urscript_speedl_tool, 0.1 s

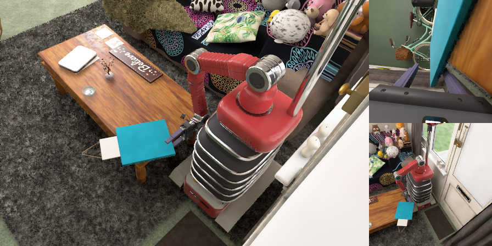R 5 1434 922, -72 9 -69, 6 100 6, 80. Camera 1871, 5 80 60, 100 -7 0

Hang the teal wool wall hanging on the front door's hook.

speedl(in_tool([0.000, 0.000, 0.000, 0.00, 0.00, 0.00]), a=5)
rq_move(176)
